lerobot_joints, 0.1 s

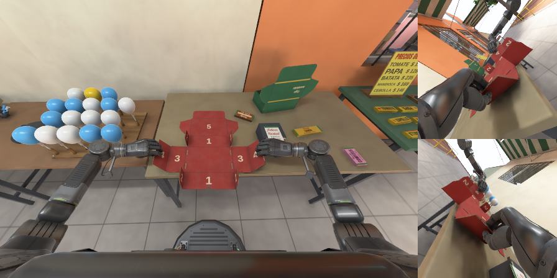R joints 13 34 -2 81 104 -79 -100, 444 -250 60, 34 49 -80, 0 85 52, 0, tips 17 46 119, 21 59 124, 4 60 124, -12 60 122, -28 62 109. L joints 14 42 -14 80 115 -70 -104, 445 248 58, 34 -50 -80, 0 85 -53, 0, tips 16 -46 119, 20 -59 124, 4 -60 123, -12 -61 122, -28 -62 109. Torso joints 325. Base. Head 0 50. Camera 77 0 633, 63 0 -78, 0 -100 0
{"right_j1.pos": 13.0, "right_j2.pos": 34.0, "right_j3.pos": -1.5, "right_j4.pos": 80.8, "right_j5.pos": 103.5, "right_j6.pos": -79.1, "right_j7.pos": -100.2, "right_grip.pos": 0, "right_thumb_x.pos": 16.7, "right_thumb_y.pos": 46.0, "right_thumb_z.pos": 119.4, "right_index_x.pos": 21.0, "right_index_y.pos": 58.8, "right_index_z.pos": 123.8, "right_middle_x.pos": 4.1, "right_middle_y.pos": 59.7, "right_middle_z.pos": 123.6, "right_ring_x.pos": -12.3, "right_ring_y.pos": 60.3, "right_ring_z.pos": 121.5, "right_little_x.pos": -27.9, "right_little_y.pos": 62.1, "right_little_z.pos": 109.4, "left_j1.pos": 14.5, "left_j2.pos": 42.3, "left_j3.pos": -13.5, "left_j4.pos": 80.5, "left_j5.pos": 114.7, "left_j6.pos": -70.3, "left_j7.pos": -103.8, "left_grip.pos": 0, "left_thumb_x.pos": 16.2, "left_thumb_y.pos": -46.5, "left_thumb_z.pos": 119.2, "left_index_x.pos": 20.3, "left_index_y.pos": -59.3, "left_index_z.pos": 123.6, "left_middle_x.pos": 3.9, "left_middle_y.pos": -60.1, "left_middle_z.pos": 123.4, "left_ring_x.pos": -12.3, "left_ring_y.pos": -60.7, "left_ring_z.pos": 121.8, "left_little_x.pos": -27.9, "left_little_y.pos": -62.5, "left_little_z.pos": 109.2, "t1.pos": 325.0, "forward.pos": 0.0, "left.pos": 0.0, "turn_left.pos": 0.0, "pan.pos": -0.1, "tilt.pos": 50.0}

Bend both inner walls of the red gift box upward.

{"right_j1.pos": 13.8, "right_j2.pos": 36.3, "right_j3.pos": -5.5, "right_j4.pos": 88.2, "right_j5.pos": 96.1, "right_j6.pos": -76.0, "right_j7.pos": -92.9, "right_grip.pos": 0, "right_thumb_x.pos": 18.7, "right_thumb_y.pos": 61.6, "right_thumb_z.pos": 112.3, "right_index_x.pos": 20.0, "right_index_y.pos": 44.8, "right_index_z.pos": 118.8, "right_middle_x.pos": 4.2, "right_middle_y.pos": 53.9, "right_middle_z.pos": 122.3, "right_ring_x.pos": -12.3, "right_ring_y.pos": 57.8, "right_ring_z.pos": 121.4, "right_little_x.pos": -27.9, "right_little_y.pos": 59.9, "right_little_z.pos": 109.4, "left_j1.pos": 16.3, "left_j2.pos": 46.0, "left_j3.pos": -18.5, "left_j4.pos": 88.8, "left_j5.pos": 106.6, "left_j6.pos": -64.8, "left_j7.pos": -94.6, "left_grip.pos": 0, "left_thumb_x.pos": 18.5, "left_thumb_y.pos": -62.0, "left_thumb_z.pos": 111.5, "left_index_x.pos": 20.3, "left_index_y.pos": -45.3, "left_index_z.pos": 118.6, "left_middle_x.pos": 4.1, "left_middle_y.pos": -54.3, "left_middle_z.pos": 121.5, "left_ring_x.pos": -12.3, "left_ring_y.pos": -57.5, "left_ring_z.pos": 121.7, "left_little_x.pos": -27.1, "left_little_y.pos": -59.4, "left_little_z.pos": 109.2, "t1.pos": 325.2, "forward.pos": -0.1, "left.pos": 0.0, "turn_left.pos": 0.0, "pan.pos": 0.0, "tilt.pos": 49.9}
